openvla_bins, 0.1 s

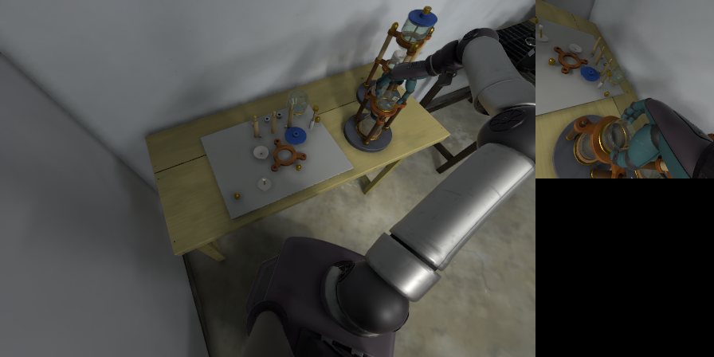R 416 -279 758, 1 43 90, -86 -46 23, 55, tips 16 11 125, 24 82 125, 6 81 125, -10 43 56, -22 42 51. Camera 749, 0 -45 -89

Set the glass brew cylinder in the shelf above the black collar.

128 128 128 128 128 128 178 128 126 128 128 131 128 128 131 128 128 127 130 129 126 130
